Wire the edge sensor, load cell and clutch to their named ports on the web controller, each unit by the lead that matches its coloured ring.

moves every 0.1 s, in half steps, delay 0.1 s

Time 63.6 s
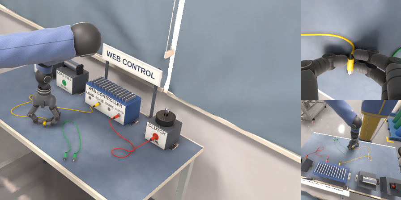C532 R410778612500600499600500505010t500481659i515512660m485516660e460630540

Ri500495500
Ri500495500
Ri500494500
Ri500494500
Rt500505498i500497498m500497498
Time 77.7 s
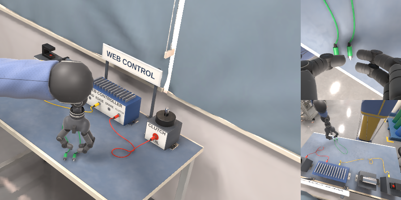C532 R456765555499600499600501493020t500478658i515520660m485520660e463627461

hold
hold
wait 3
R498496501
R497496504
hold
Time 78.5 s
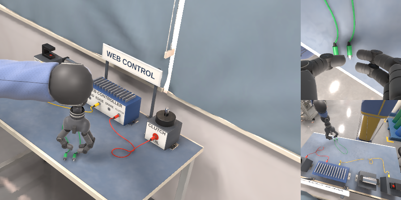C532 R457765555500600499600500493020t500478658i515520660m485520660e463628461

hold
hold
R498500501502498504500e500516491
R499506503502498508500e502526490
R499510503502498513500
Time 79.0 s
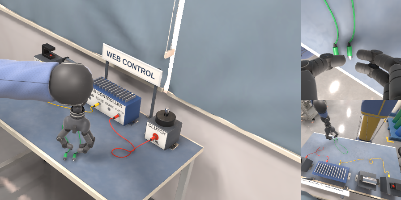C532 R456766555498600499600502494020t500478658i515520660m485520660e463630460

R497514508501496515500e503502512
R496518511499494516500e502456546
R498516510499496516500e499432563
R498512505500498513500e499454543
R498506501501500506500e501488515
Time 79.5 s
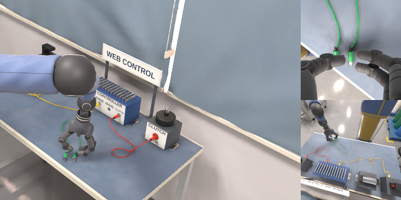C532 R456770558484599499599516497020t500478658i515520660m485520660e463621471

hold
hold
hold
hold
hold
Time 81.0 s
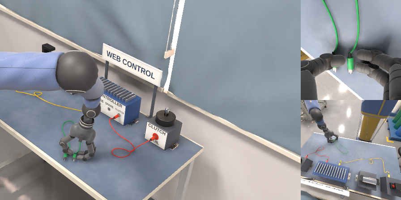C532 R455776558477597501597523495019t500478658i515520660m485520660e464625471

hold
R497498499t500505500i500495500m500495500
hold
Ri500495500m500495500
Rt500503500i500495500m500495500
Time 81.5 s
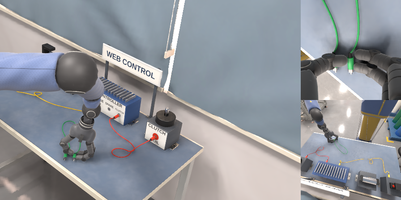C532 R455777558477597501597523495010t500483658i515516660m485516660e464625471

Rt500503500i500495500m500495500
Rt500498500i500495500m500501500
Ri500495500m500501500
Ri500495500
Ri500495500
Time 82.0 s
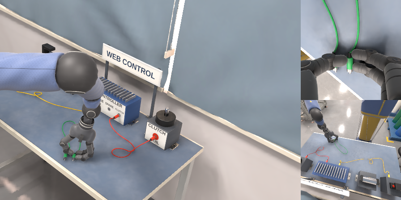C532 R455777558477597501597523495008t500481659i515509660m485514660e464625471

Ri500495500
Rt500502500i500498500
Rt500505498i500498498m500497499
Ri500498498
Rt500505498m500496499
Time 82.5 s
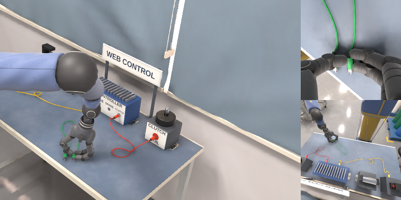C532 R455777558477597501597523495006t500482659i515507661m485514660e464625471

Rt500505498i500496498m500496498
Rt500506497
Ri500495497m500495498
Rt500507497
Rm500494498
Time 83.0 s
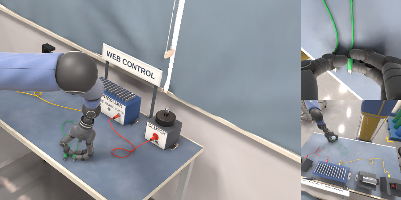C532 R455777558477597501597523495005t500482659i515507661m485513660e464625471

R497494499t500508496i500494496m500494497
R497490499i500493496
R496486502500502500500t500509496m500493497
R495478504497508499500t500509495i500492496e500512487
R495470509495518498500e501526479
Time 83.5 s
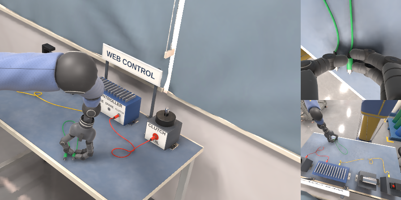C532 R455774558477597501597523492005t500483659i515507661m485513660e464625470

R494462514494534496500t500510494i500491495m500492496e501540466
R493456521494550492500e500550460
R490456529496564487500t500512494i500490494m500492496e500560455
R487460537501572479500e500568458
R486466545507578477500t500513493i500489493m500491495e499562471
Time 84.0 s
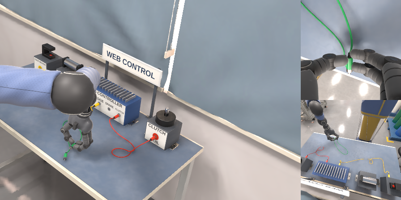C532 R454764565489599506583513446004t500483660i515508662m485512660e464638459

R484474550515578480500
R482478555520576481500t500513492i500488493m500490495
R481486561523578487500
R480492568525578492500t500514491i500487492m500489494e509510538
R480496574526578498500e511508550
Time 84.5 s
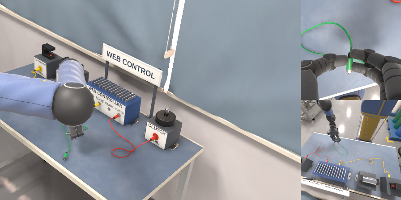C532 R451759581514597522528517406004t500483660i515508662m485512660e465644463

R480496579528580507500t500515491i500486492m500488494e511512555
R481496580528580513500e510516557
R481494580530580516500t500516490i500485491m500488493e509514560
R479496581529580519500e508514567
R479496584529580524500t500518489i500484490m500487493
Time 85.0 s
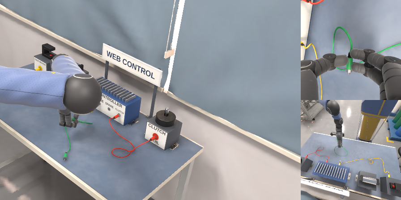C532 R447759603524592532455540420004t500483660i515508662m485512660e469646482

R479496586527580527500
R483494584519580531500
R482494582514580533500t500518488i500483489m500486492e499508594
R483494584506578535500e494504601
R485496583499580538500e487490611
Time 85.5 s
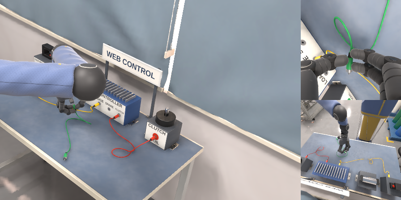C532 R443758626521593530406527481003t500484660i515508662m485512661e469649507

R491500578490584538500e482490613
R500502573484582535500e477504613
R508508567481578529500e471498614
R515514557482568522500e465466611
R520518546485552514500e467468592
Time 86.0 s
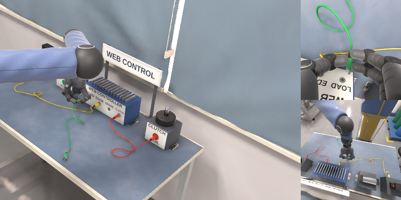C532 R444762645504600507413500550003t500484660i515508662m485512661e462644538

R523516538490538507500e476498565
R519516526495522503500e483510544
R513512518498510501500e485498534
R508506512e489490523
R504500507e491490518
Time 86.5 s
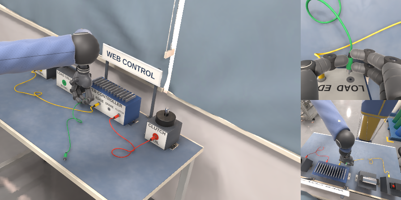C532 R449766652500600501425500566003t500484660i515508662m485512661e457641550

hold
hold
hold
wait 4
R496498497500500500500
hold
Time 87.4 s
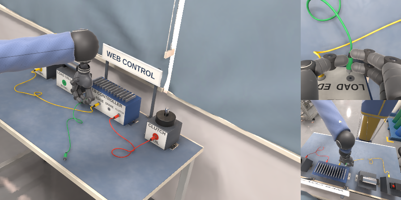C532 R449766652500600501425500566003t500484660i515508662m485512661e457640550

hold
hold
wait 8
R499496503498498501500
R499494507496498502500
R502494513496496502500
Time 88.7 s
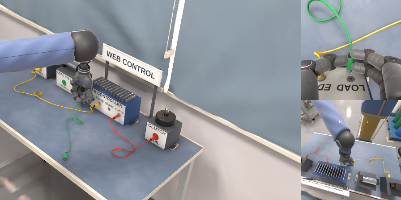C532 R449766652500600500424500565003t500484660i515508662m485512661e456640552

R503494514495496503500
R504494513496498502500
R503496512
R504496509
R504496507
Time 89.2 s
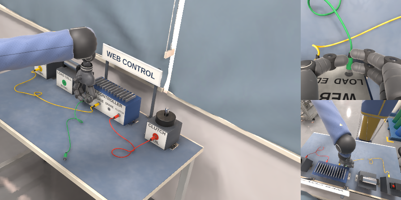C532 R450765655498600497423500564003t500484660i515508662m485512661e454641556

R504494507
R506494508
R507494510
R507494510
hold
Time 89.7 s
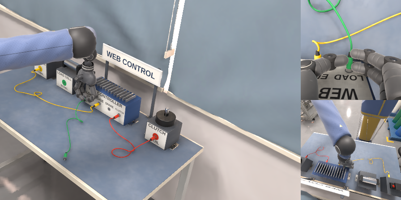C532 R452765657498600497423500564004t500483660i515508662m485512661e454641557

R504494509
hold
hold
R503494505
R499496503
R497496499
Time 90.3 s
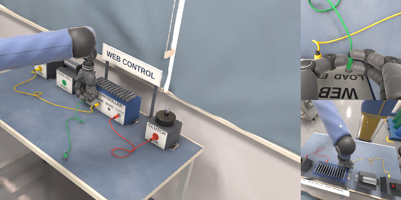C532 R452765657498600497423500563004t500483660i515508662m485512661e454641557

R495496498
hold
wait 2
Rt500513491i500490492m500491494
Rt500503496i500503497m500501498
Rt500496498i500511498m500508499
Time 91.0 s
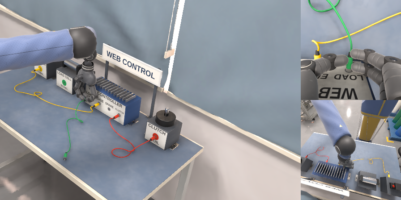C532 R452765657498600498423500564004t500483660i515509661m485512660e454641557

Rt500495499i500512499m500509500
Rt500494501i500510500
Rt500497500i500504500m500503500
Rt500499500
hold
Rt500501500
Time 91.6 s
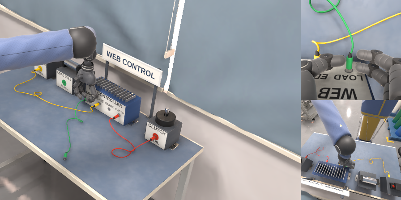C532 R451765657498600498423500564019t500479658i515520660m485520660e454641557

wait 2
R497494499
R496492497
R495488494
R491482491500498500500
R489476486
R483474479500496500500
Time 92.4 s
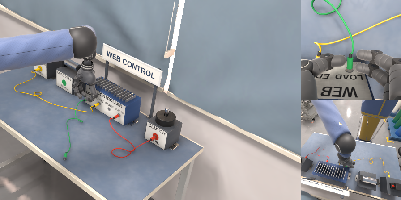C532 R450762655498600498422500563019t500479658i515520660m485520660e455639554

R480474472503488496500e512478470
R478474464508476494500e517472456
R476476456513460489500
R477480449518446482500
R480486441520432472500
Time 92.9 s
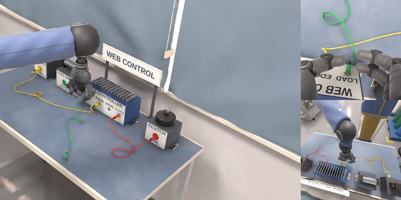C532 R446756646505600506410502543019t500479658i515520660m485520660e460631539

R484492435521424465500e523476406
R489496432516422459500
R494500427511422455500
R497504426502422454500
R498504423493424454500
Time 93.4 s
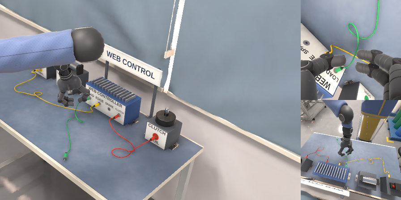C532 R444756628528591531410536477019t500479658i515520660m485520660e465626515

R499504425483428457500e516528419
R501504424476428460500e514536420
R502506426471428463500e512540423
R503504428467430465500e507528432
R502504426464430467500e504524436
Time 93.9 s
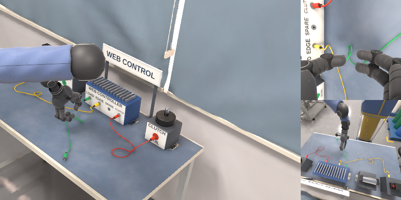C532 R445757608537585537464550421019t500479658i515520660m485520660e468633496

R501502428462430467500e503530429
R501504428461428470500e500518431
R503504428459428475500e496502437
R503500428457428481500e494506434
R501502428454428487500e495524427
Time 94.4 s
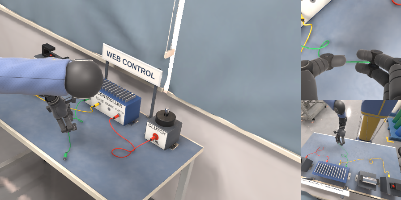C532 R446759588538588530534517408019t500479658i515520660m485520660e467636478

R504502431454428496500e494520432
R506502435454428502500e492498446
R503502438458428509500e491490449
R502504439461428517500e491494453
R505506442468432520500e491496462
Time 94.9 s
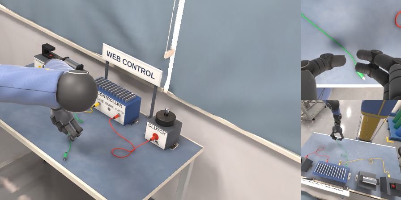C532 R447760569521597514586488450019t500479658i515520660m485520660e465637464

R503508443473438522500
R501508453480448519500
R500508464486462513500
R498506477491476509500
R497502486495488504500
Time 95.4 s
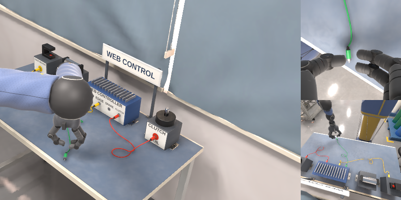C532 R447764556502600500600498498019t500479658i515520660m485520660e464637458

R496500493
hold
hold
R498498501
R497502504
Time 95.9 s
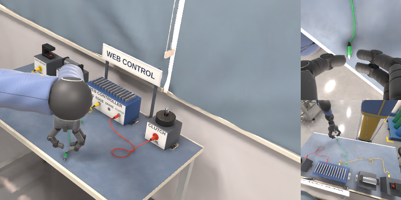C532 R447764555500600499600500501019t500479658i515520660m485520660e463637457

R495510504
R495524507500498500500
R494534510500496500500
R494538510e506514522
R495536509500498500500e505514520
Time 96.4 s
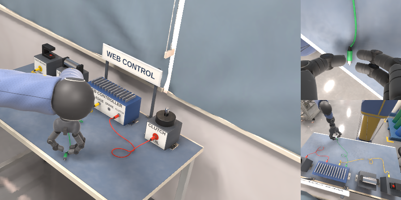C532 R446772557500600499600500503019t500479658i515520660m485520660e465640462

R495530504e503516512
R496522500e502516504
R497510499e500508500
R497504499
hold
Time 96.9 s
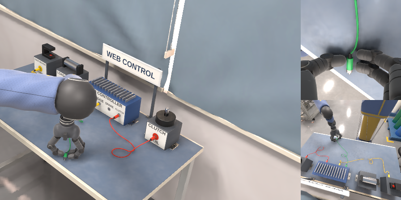C532 R446778557500600499600500503019t500479658i515520660m485520660e466642465

hold
hold
Rt500505500i500495500m500495500
R496498500
Ri500495500
Rt500503500i500495500m500495500
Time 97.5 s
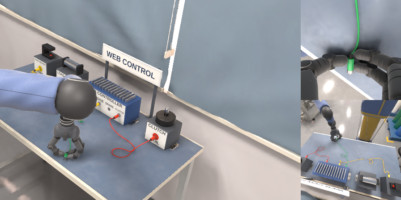C532 R446778557500600499600500503011t500483658i515516660m485516660e466642465

Rt500498500i500495500m500501500
Ri500495500m500501500
Ri500494500
Ri500494500
Ri500495500
